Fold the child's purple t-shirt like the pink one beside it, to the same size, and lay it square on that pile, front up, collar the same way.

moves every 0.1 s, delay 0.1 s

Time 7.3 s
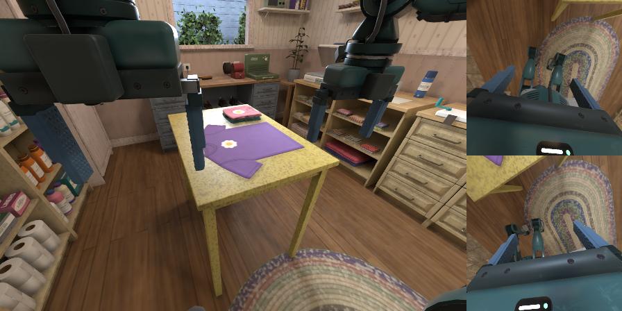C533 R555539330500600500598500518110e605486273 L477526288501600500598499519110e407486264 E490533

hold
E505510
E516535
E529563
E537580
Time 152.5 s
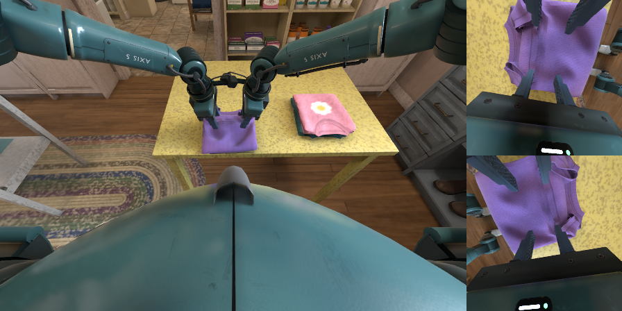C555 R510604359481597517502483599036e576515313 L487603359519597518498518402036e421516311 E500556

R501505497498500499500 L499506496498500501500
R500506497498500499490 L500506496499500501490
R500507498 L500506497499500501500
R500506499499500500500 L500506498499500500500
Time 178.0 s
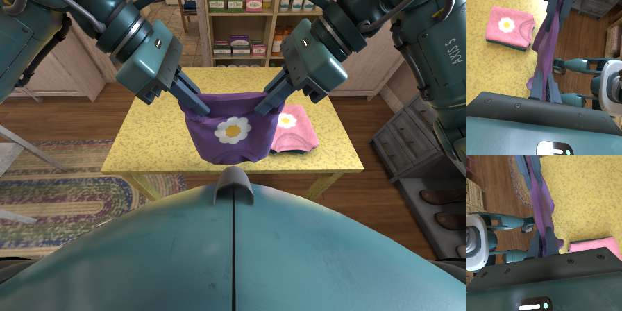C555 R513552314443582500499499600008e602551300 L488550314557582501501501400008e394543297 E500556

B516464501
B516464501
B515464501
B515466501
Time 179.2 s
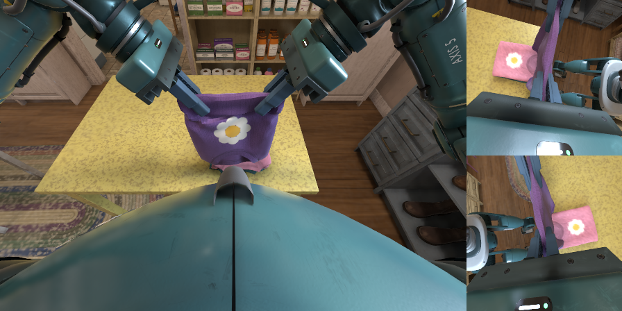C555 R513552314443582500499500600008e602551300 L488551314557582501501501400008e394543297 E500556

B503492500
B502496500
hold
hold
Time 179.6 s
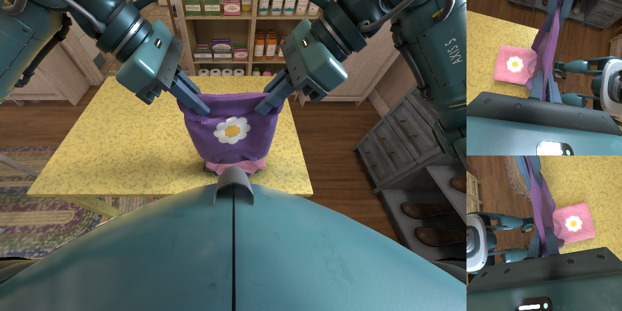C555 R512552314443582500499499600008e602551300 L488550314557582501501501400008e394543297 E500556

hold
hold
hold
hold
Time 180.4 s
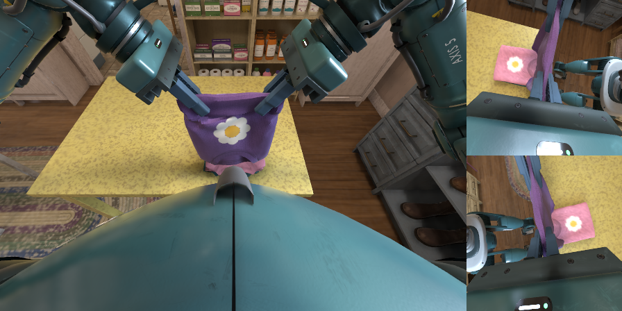C555 R513552314443582500499499600008e603551300 L488551314557582501501501400008e394543297 E500556

hold
hold
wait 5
R501503496499500500500e508493496 L501503496499500500500e497496498
R503507491498501500500e516486492 L502507492498501500500e495492495
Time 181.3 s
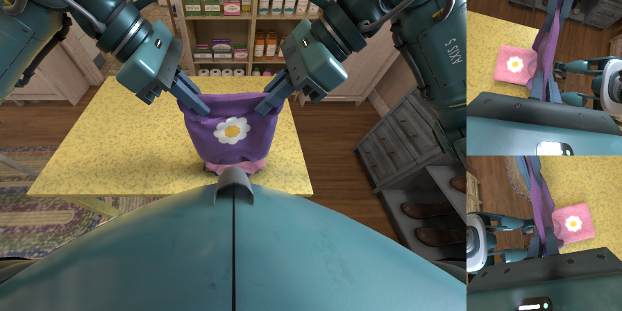C555 R513552314443582500499499600008e603551300 L489551314557582501501501400008e394543297 E500556

R503507490497501500500e517487490 L503508491497501500500e493491497
R503507492e513491492 L502508492497500500500e494492496
R502508494498500500500e509497493 L501508494498500500500e496496497
R502509495498500500500e506501494 L501508495498501500500e498499498
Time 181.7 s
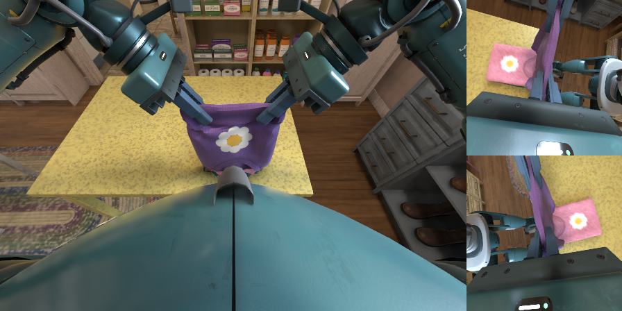C555 R514555310443582498500503600008e609546297 L490554310558582498501497400008e392540296 E500556

R502509497498500500500 L501509496
R501509498 L501510498498500500500
R500510499499500500500 L500510500
R500511501498500500500 L500511501
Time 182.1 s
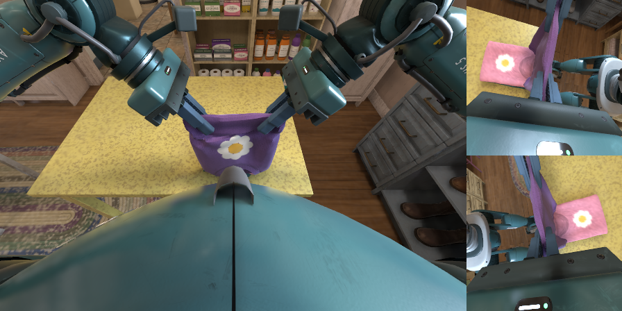C555 R514559309443582496500505600008e611548295 L490558309558582496500495400008e391541295 E500556

R500511503 L500511502499500501500
R501509504499501500500 L500509503498500501500
R501506505498501500500 L500507504498500500500
R500505506497500500500 L500505506498500500500
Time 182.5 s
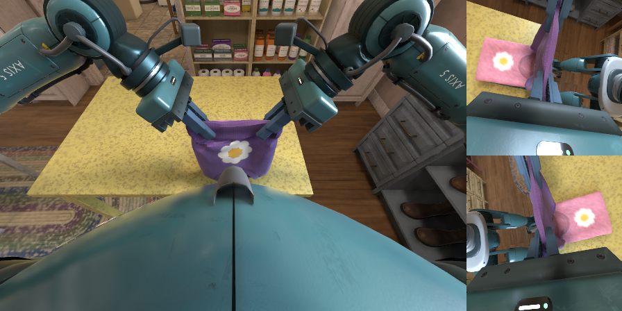C555 R514564310443582494500507600008e611550293 L490563309557582494500493400008e391543294 E500556

R500504508497500500500 L499504508497500500500
R500503510497500500500 L500503510496500500500
R500502511496500500500 L500503511496500500500
R500502511496500500500 L500503512496500500500
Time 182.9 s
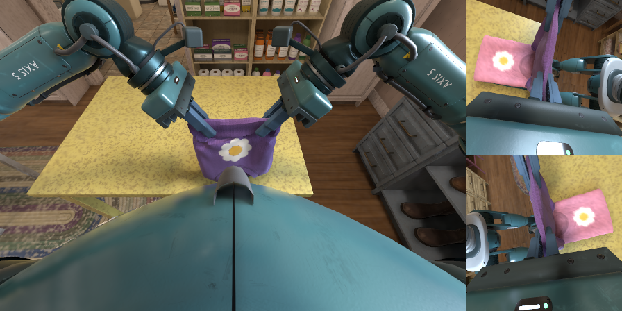C555 R514566313443581491500511599008e610551294 L490565313557581491500489401008e392545295 E500556

R500503511496500500500 L500503512496500500500
R500503511497500500500 L500503511496500500500
R500503511497500500500 L500504510497500500500
R500504510496500500500 L500504510497500500500
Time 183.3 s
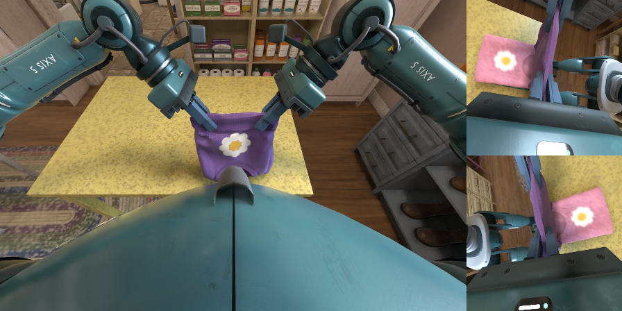C555 R514567318443581486500517599008e608552296 L490566318558581486500483402008e394546297 E500556

R500505510496500500500 L500505510496499500500
R500505510497500500500 L500506510496499501500
R500505510497500500500 L499506509496500501500
R500506509496501500500 L500506509496500500500
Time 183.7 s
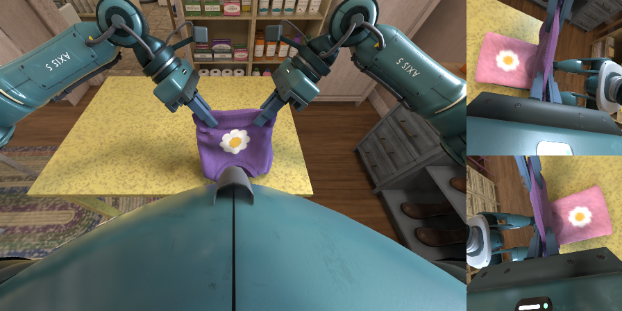C555 R514569323443580482500522597008e606553297 L490568323557580482501478403008e396547298 E500556

R500506509496501500500 L500506509497500500500
R500506510496500500500 L500506509497500500500
R500507510496500500500 L500507509496500500500
R500507509497500500500 L500507509496500500500
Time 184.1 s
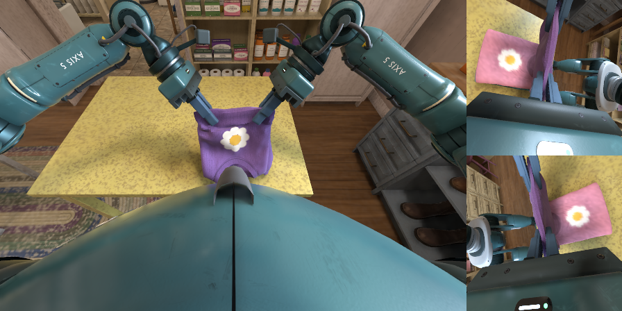C555 R514572327443579477500528596008e603554299 L490571327557579478500472404008e398548300 E500556

R500504505 L500504506
hold
hold
hold
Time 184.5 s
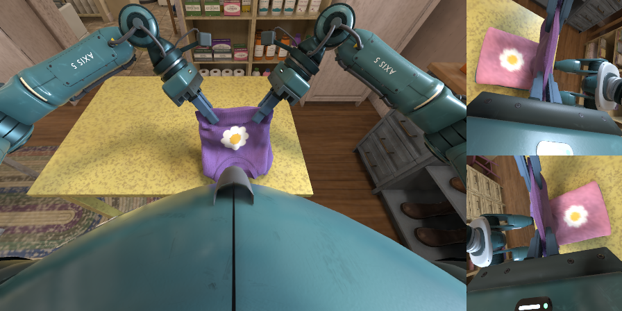C555 R514574329443578475500530595008e602555300 L490573329558578475500469405008e400549301 E500556

R501500500499500500500
hold
R500501501 L500501501499500500500
R500504505498500500500 L500504505497500500500
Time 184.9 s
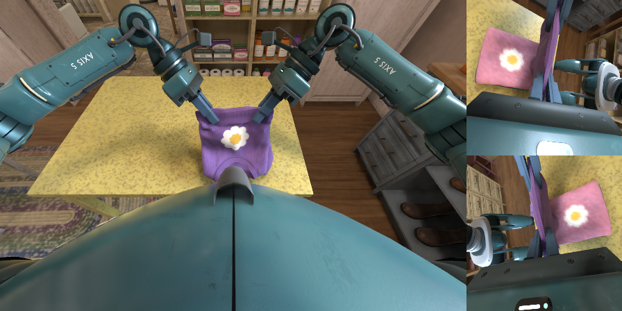C555 R514574329443578474500531595008e602555300 L490573329558578475500469405008e400549301 E500556

R500507510496500500500 L500508509496500500500
R500509511495500500500 L500510511496500501500
R500509510495500500500 L500510510495500501500
R500509510496500500500 L500509510495500500500
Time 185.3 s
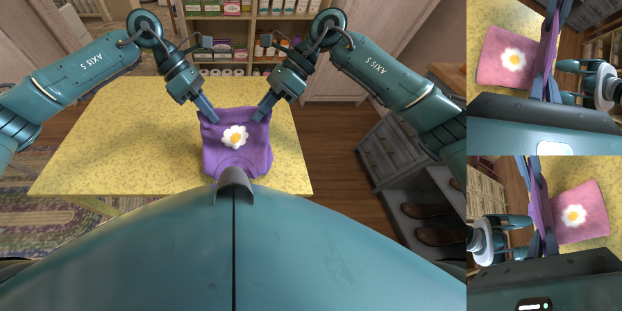C555 R514577333443576471500536593008e599556301 L490576333557577471500465406008e402550302 E500556

R500509510496500500500 L500509510496500500500
R500509510496500500500 L500509510497500500500
R500509510496500500500 L500509510496500500500
R500510510497501500500 L500510509496500500500
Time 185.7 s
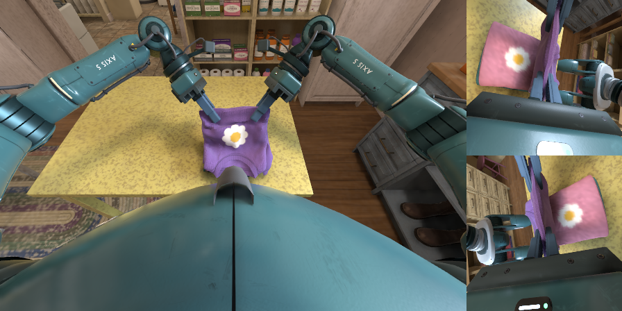C555 R514581337443574466500542591008e596557303 L490580337557575466500459409008e406552304 E500556

R500510510497501500500 L500510509497500500500
R500509509497500500500 L500509509497500500500
R500509509497500500500 L500510509497500501500
R500509509497500500500 L500510508497500501500
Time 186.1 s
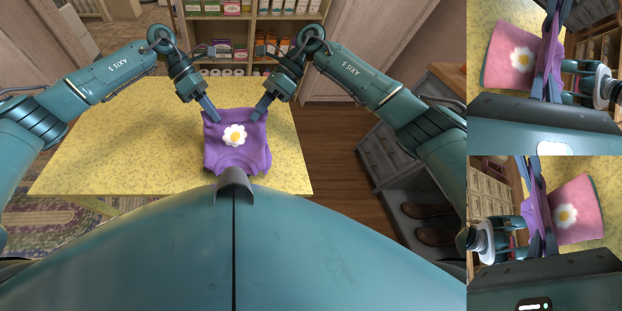C555 R514586341442573462500546589008e592558304 L490584341558572462500454411008e410553306 E500556

R500510509497500500500 L500510509497500500500
R500510509497500500500 L500510509497499500500
R500509507497500499500 L500509507497500500500
R500504504 L500505504
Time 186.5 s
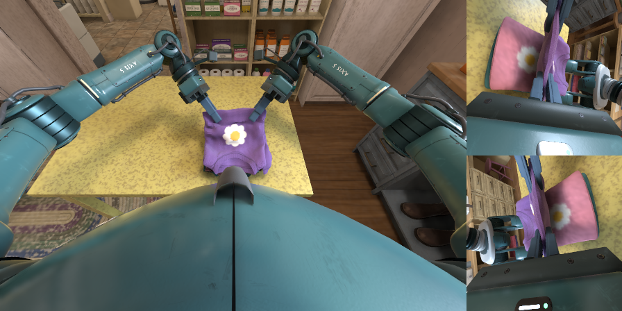C555 R514590345442571459500550586008e588558306 L490589345557571459500450414008e415554307 E500556

hold
R500500500
hold
R500501501 L500501501
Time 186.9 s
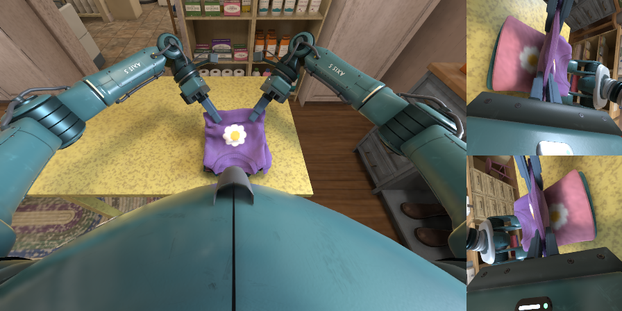C555 R514591346443571458500551586008e586558307 L490590346557570458500449414008e416555308 E500556

R500504504498500501500 L500504504499500500500
R500508507 L500508507497500500500
R500509508498500500500 L500510508497500500500
R500509507497500500500 L500509507498500501500
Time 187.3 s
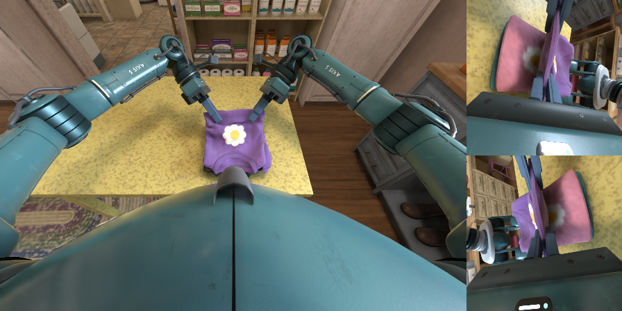C555 R514594348443569456499553585008e584558308 L490592348558569456500446416008e419555309 E500556

R499509507 L500509506498500501500
R500508507498500499500 L500509507498500500500
R500508507498500499500 L500508507498500500500
R500508507498501500500 L500508507
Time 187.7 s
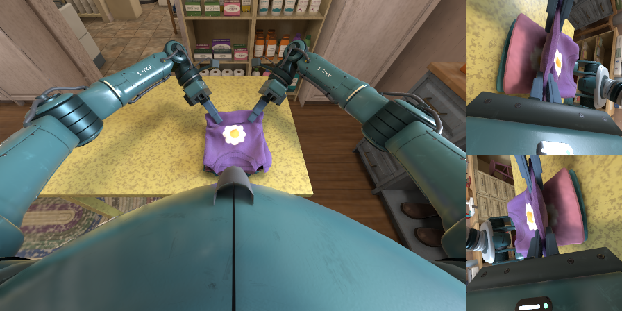C555 R514597352443568454500556583008e579558309 L490596352557568454500444417008e424556310 E500556

R500508507 L500507506499500500500
R500507507499500500500 L500507506498500500500
R500507506498500500500 L500508506
R500507505 L500507506499500500500
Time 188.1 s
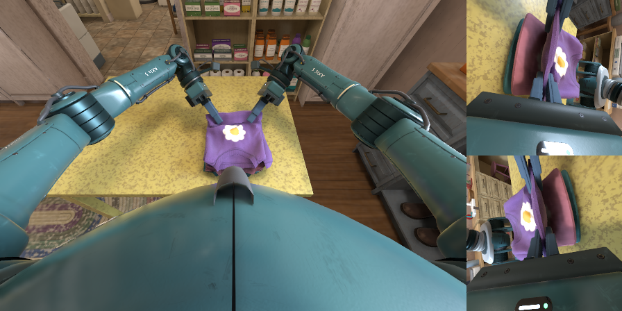C555 R514601355443567452500558581008e574558311 L490600354557567452500442419008e429556312 E500556

R500504503
hold
R500500500
hold
hold
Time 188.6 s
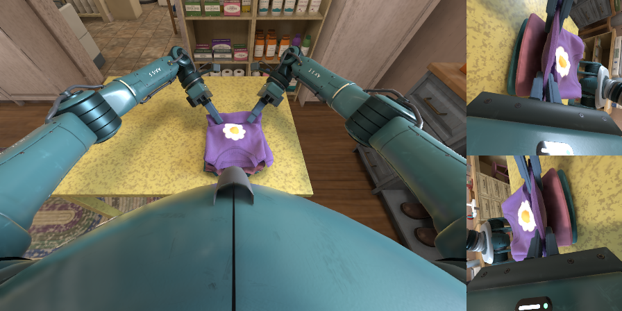C555 R514602356443566452500559581008e571557312 L490601356557566452500442419008e433555312 E500556

R500500500500500500513 L500501500500500500513
R500500501500500500523 L500500501500500500523
hold
R500499501500500500528 L500499501500500500513
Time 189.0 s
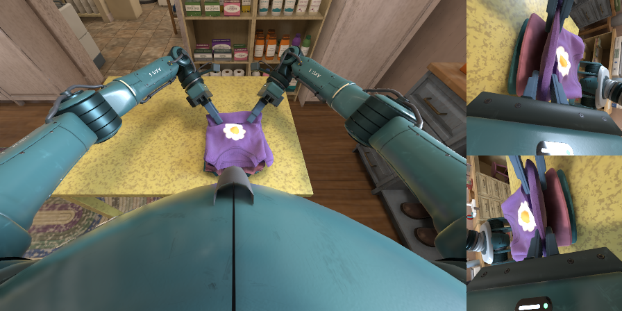C555 R514602356443566452500558581008e570557312 L490601356557566452500442419023e433555312 E500556

R500499502501500500500 L500500502501500500500
R500499503502500500513 L501500503
R500500504502500500500 L500499504502500500500
R500499505503500500500 L500499505503500500500
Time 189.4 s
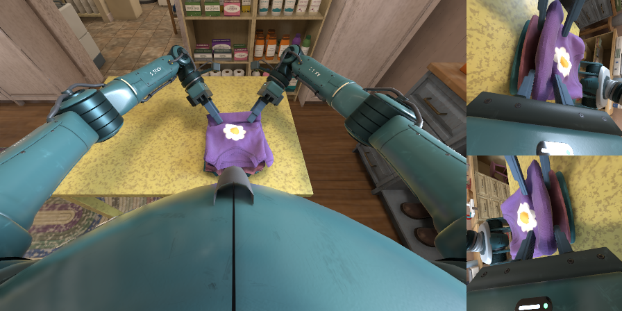C555 R514602357443567453500557582037e570557312 L490601357557567453500443418036e434555312 E500556

R500499506505500500500 L500499506505500500500
R501499508506500500500 L500499508506500500503
R501499509506500500500 L499498509507500500500
R501498510507500500503 L498498510507500500500
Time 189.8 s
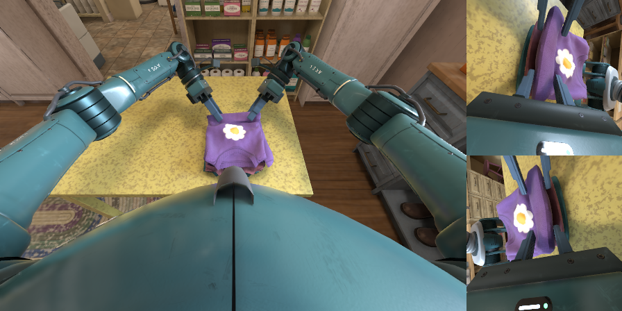C555 R515602360443571459500551586037e570556312 L490600360557571458500449414039e433554313 E500556

R501498510508500500500 L498498511508500500500
R501498511508500500500 L499498511508500500500
R502498511508500500500 L499498511508500500500
R502497511508500500500 L499498511507500500500
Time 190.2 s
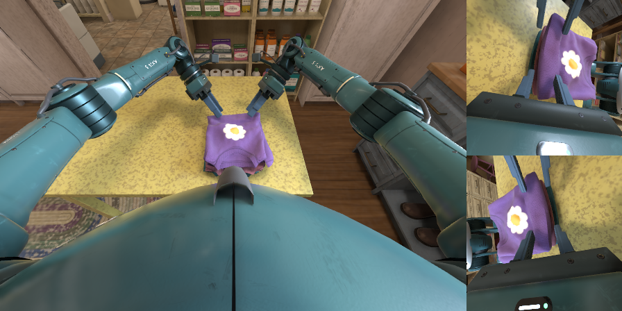C555 R515601365443575467500540592040e572554312 L489599365557575467500460408039e431552313 E500556

R502497512508500500500 L498497512508500500500
R503496513508500500500 L497497513508500500500
R503496513508500500500 L497496513508500500500
R503496512508501500500 L497495512508499500500
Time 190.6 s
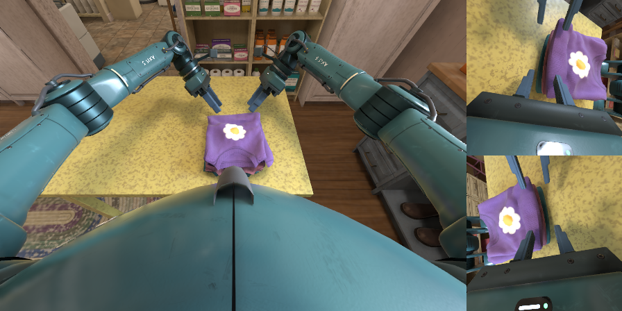C555 R516599370443579476499528596040e573553313 L488598370557579476500471404039e430551313 E500556

R503495510508501500500 L496495510508499500500
R504493508507500500500 L496494509508500499500
R506492507507500500500 L495492507507501500500
R506490506506500500500 L494490505506500501500
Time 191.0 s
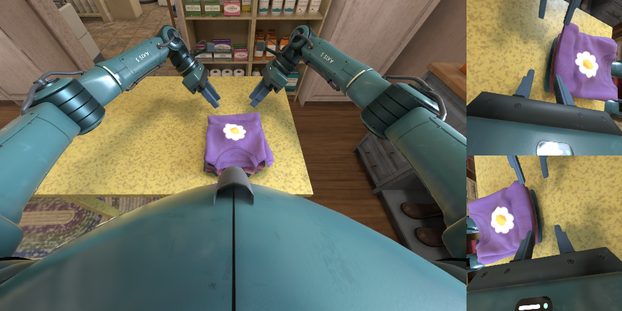C555 R518597374443581486500517599040e576552312 L487595374557581486500483401039e427550313 E500556

R507488504505500499500 L493488504505500501500
R508485503505500498500 L491486504505500501500
R510484503505500498500 L490483504505500502500
R510483502505500498500 L490483503504500502500
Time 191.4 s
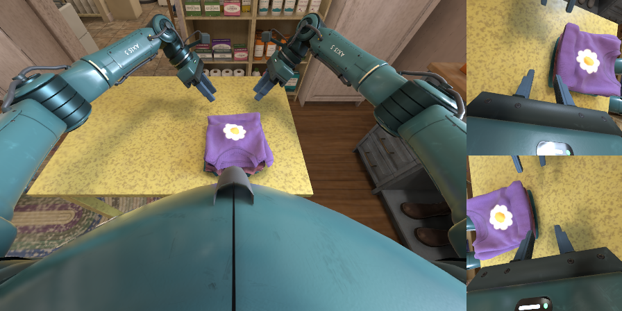C555 R522591376444583493500509600040e581550311 L483590376556583493500491400039e422547312 E500556

R506489501 L494490501503500501500
hold
L500500500
hold
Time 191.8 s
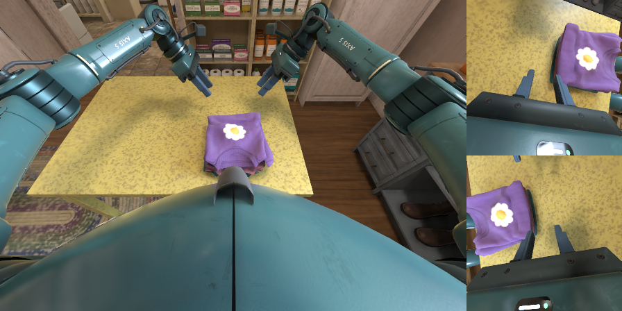C555 R524587377446584496500505600040e584548311 L481586377554584496500495400039e419545311 E500556

R501500498500500500497 L501499498500500500503
R507500489501500502500 L505499489
R515501480502500503500 L509498480501500501500
R517501476502500503500 L511497476502500502500
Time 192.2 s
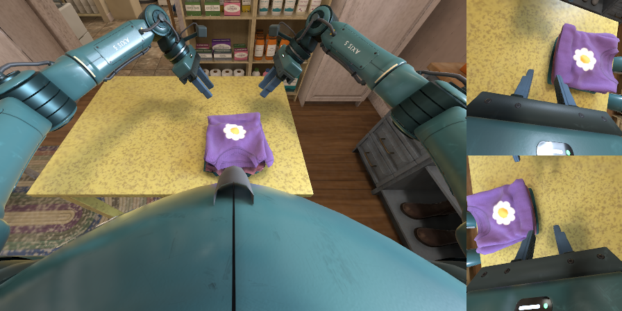C556 R526587373444583497500504600037e587549309 L482586373554584496500495400042e417545311 E500556

R516501475502500504496 L511498475502500502504
R514502476501500504500 L510499477
R513502476501500503500 L510499478501501501500
R512502477501500503500 L510499479
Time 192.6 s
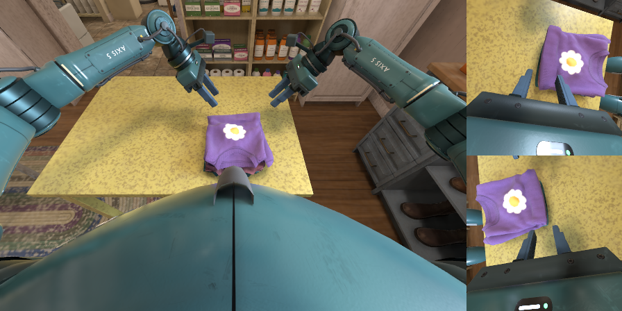C555 R532588363440580499500501600033e602553300 L487585363552585499501498400046e411546308 E500556

R511503477501499503496 L509500480501500501504
R509504478500499503500 L509500482
R507503479500500503500 L510500483500500501500
R506504479500500502500 L509500484
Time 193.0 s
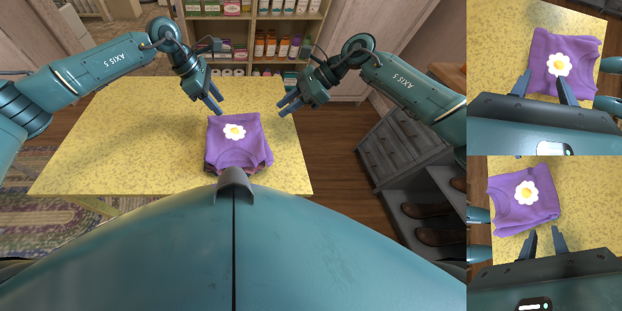C555 R537589352436577500500500600029e611556291 L492584354551586500500500400050e408546306 E500556

R505505480500500502500 L509500485500500501500
R504506480500500503500 L509502486500500501500
R504507480500500503497 L509502486500501501503
R504508481500499502500 L508503486500501502500
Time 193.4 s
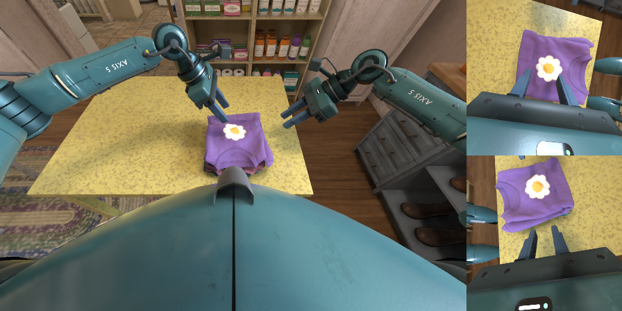C555 R539591344434575501500500600029e618556283 L495585349549587500501500400050e407546306 E500556

R504509481499499502496 L508504486
R503510481499500502500 L508505487500500501500
R503510482500500502500 L508506488
R502511483 L508506489500500501500
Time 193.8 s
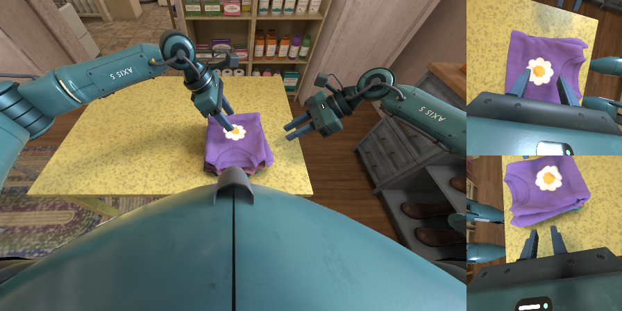C555 R541595335431573500500500600025e623557276 L500587342547588500500500400053e408547306 E500556

R501512483500500501500 L508507490
R501513483500500502500 L508507490500500501500
R501512484 L507506492
R501507490 L505504495
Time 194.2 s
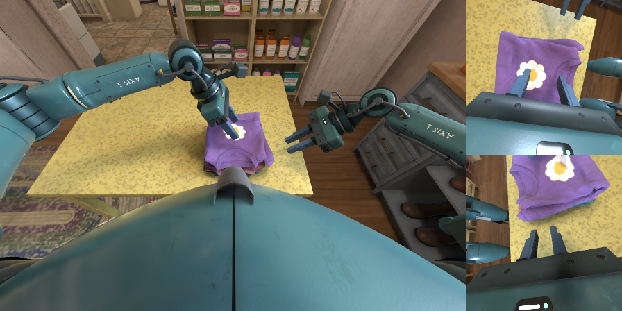C555 R541601327429571500500500600025e626557269 L503590338546589500500500400053e410548307 E500556

hold
hold
hold
R499503501500500500506 L500507500
R498506502500500500512 L501514500
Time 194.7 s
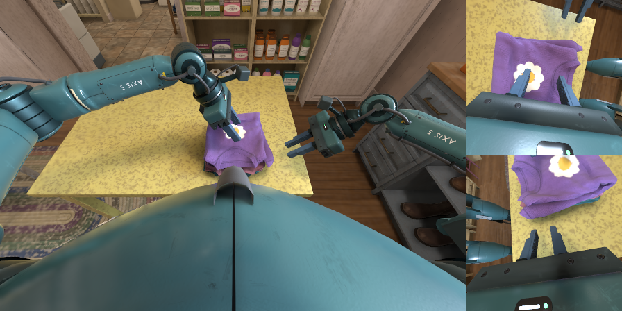C555 R541602325429571500500500600025e627556267 L504591337546589500500500400053e410549307 E500556

R498507502 L502516501
R498506502500500500504 L502514500
R497505502 L501513499
R496504501 L500511500
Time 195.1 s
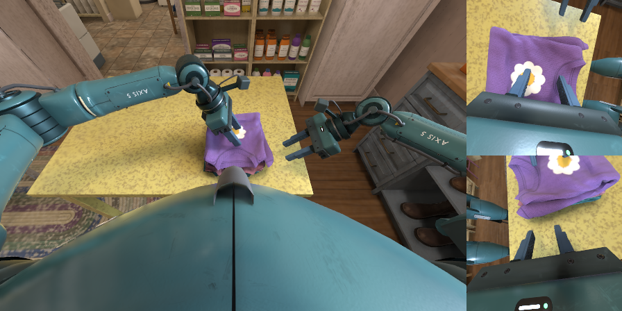C555 R541605326429571500500500600040e626558268 L504597337546589500500500400053e411552306 E500556

R495503501 L500510500
R495503501 L500509500
R495503501 L500508500
R494503500 L500508500
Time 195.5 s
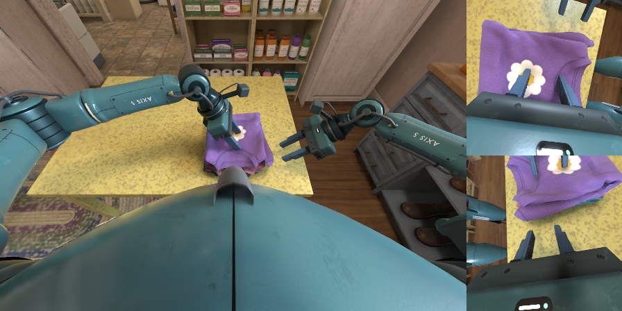C555 R539606327429571500500500600040e625559269 L505602337546589500500500400053e411554306 E500556

R494502500 L500506500
R494501500 L500504500
R494501500 L500504500
R493501500
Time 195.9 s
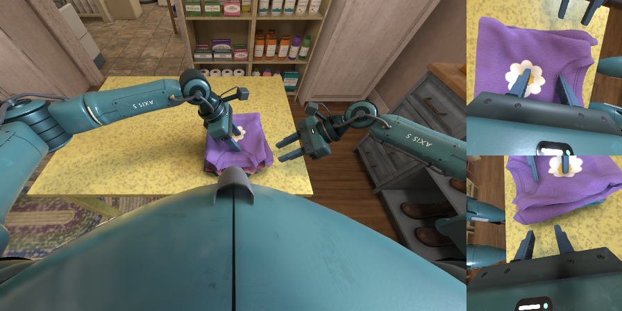C555 R536607327429571500500500600040e624561271 L505604337546589501500501400053e411555306 E500556

R493500501
R493500501
R493500500
R493500500
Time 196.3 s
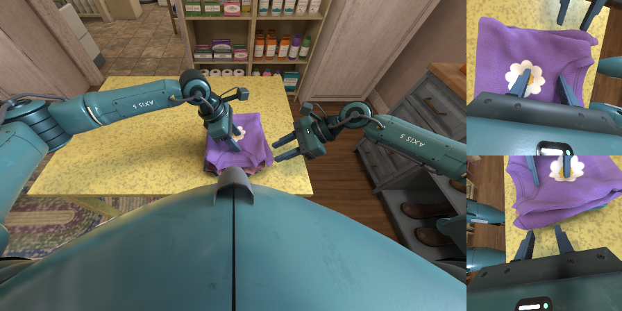C555 R533607327429571500500500600040e622562272 L505604337546589501500501400053e411555306 E500556

R493500501
R494501501
R495501500
R494500500
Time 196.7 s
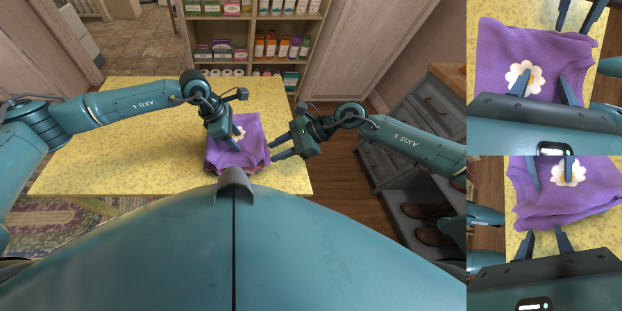C555 R530607327429571500500500600040e621563274 L505604337546589501500501400053e411555306 E500556

R494500500
R495500500
R495500501
R495500501
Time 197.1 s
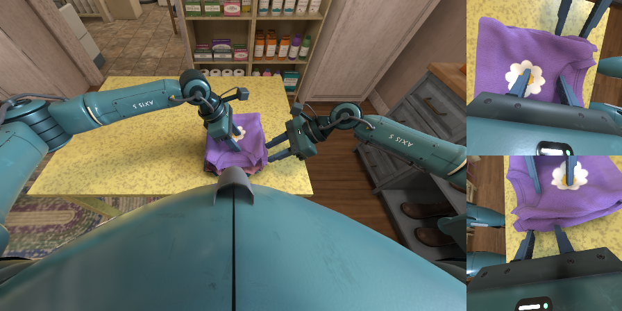C555 R527607327429571500500500600040e620564275 L505604337546589501500501400053e411555306 E500556

R495500501
R495500500
R495500500
R495500500
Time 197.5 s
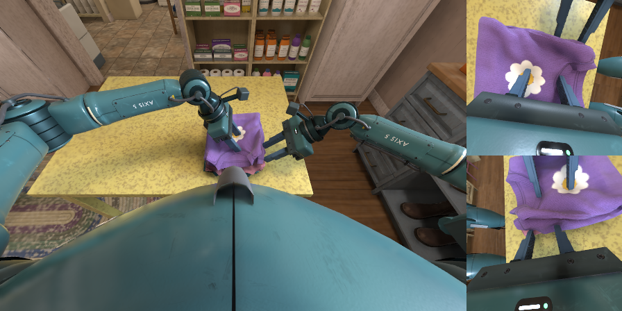C555 R525607327429571500500500600040e619564276 L505604337546589501500501400053e411555306 E500556

hold
hold
hold
hold
R502500500
